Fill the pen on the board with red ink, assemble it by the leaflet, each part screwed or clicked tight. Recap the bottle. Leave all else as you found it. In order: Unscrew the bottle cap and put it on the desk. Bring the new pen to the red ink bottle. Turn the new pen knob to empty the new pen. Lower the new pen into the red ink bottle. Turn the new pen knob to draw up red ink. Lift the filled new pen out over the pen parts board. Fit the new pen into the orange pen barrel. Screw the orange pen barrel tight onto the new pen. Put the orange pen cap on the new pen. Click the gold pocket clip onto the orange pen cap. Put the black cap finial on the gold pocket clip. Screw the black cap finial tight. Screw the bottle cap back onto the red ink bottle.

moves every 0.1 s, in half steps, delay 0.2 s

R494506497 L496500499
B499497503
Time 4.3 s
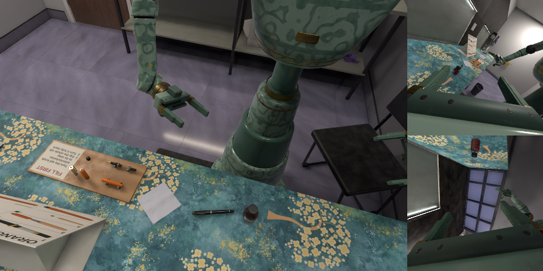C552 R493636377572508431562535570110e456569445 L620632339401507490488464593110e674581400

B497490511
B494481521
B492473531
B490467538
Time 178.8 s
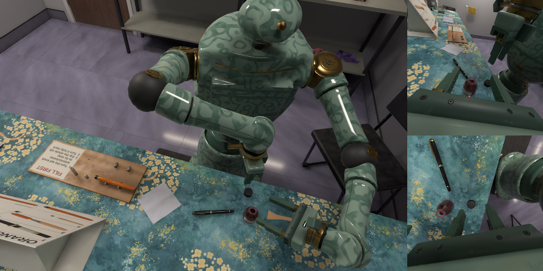C552 R536673349501600501490499599046e463594358 L546668319423531556559501580070e615649352

B503508500
hold
hold
hold
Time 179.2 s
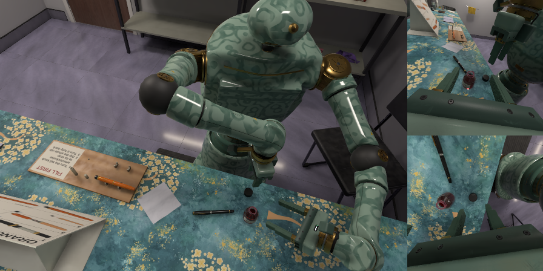C552 R541673347501600501490500599046e470594355 L551668317423531556559501580070e621649350

hold
R499510499500488500500 L499518493
R497518497500474500500 L497536489
R497530494500454500500 L494556489
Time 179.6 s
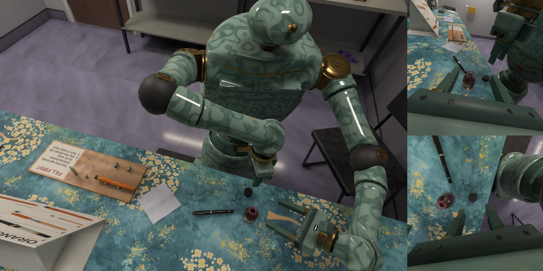C552 R541673347501600500488500599046e470594355 L551668317423531556559501580070e621649350

R499540493500436500500 L491568492
R499546493500424500500 L489568497
R497548492500420500500 L486558500
R496546493500422500500 L487542502
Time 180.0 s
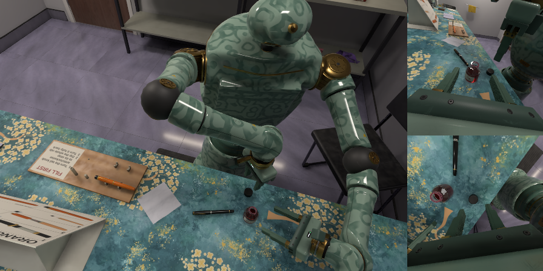C552 R541679347501600500450500587046e471597354 L550680316423530556559501580070e617652350

R497542494500430500500 L492530500
R499534496500446500500 L494518497
R499522496500466500500 L497508494500502500500
R497512497500484500500
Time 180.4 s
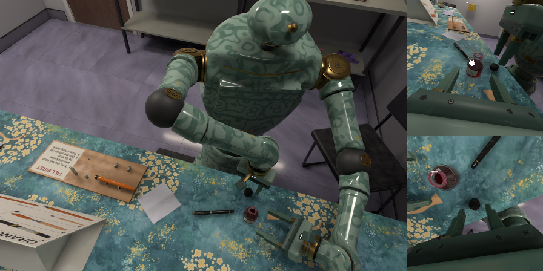C552 R541689346500600501412500547046e473602352 L548688317423531556559501581070e613656351

hold
hold
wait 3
R496504496 L496508490
R494506494
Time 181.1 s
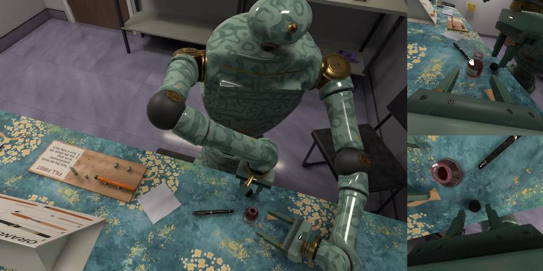C552 R541690345500600500407500537046e474603351 L548688317424531557560501580070e612655351

hold
L497506494
hold
hold
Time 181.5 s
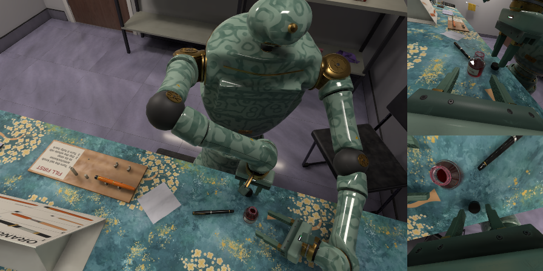C552 R540691345500600500407500537046e473604351 L548688317424531557560501580070e611655350

R500506497
R501512499
R503518500499500499500
R500522500
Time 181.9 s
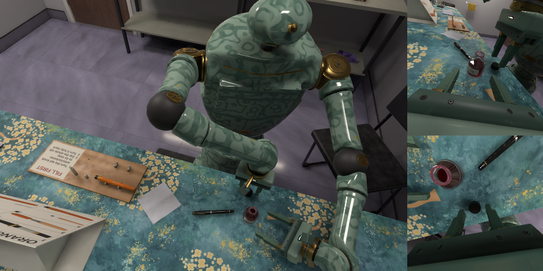C552 R541691345500600500407500537046e474604351 L548689317424531557560501580070e610655350

R500524500
R499524499
R497518497
R497512497
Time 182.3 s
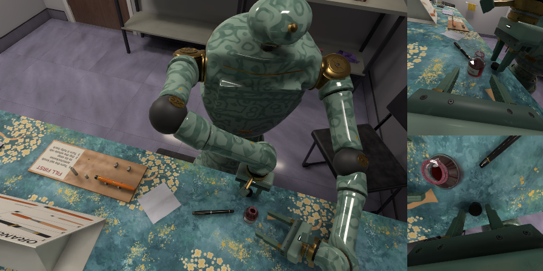C552 R541696345501600500407501537046e475606350 L548689317424531557560501580070e610655350

hold
R499504499
R499504499500498500480
hold
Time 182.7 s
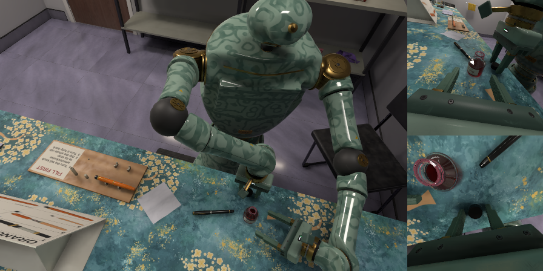C552 R541697345501600500407501537046e475608350 L548689317424531557560501580070e610655350

hold
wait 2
R499502499501500499495
hold
hold
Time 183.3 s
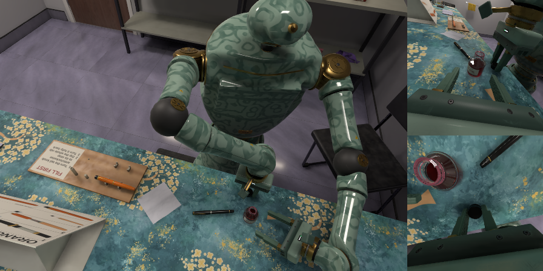C552 R541698345501600500407501536029e475608350 L548689317424531557560501580070e610655350

R497494497
R497482497
R499466499
R499452496
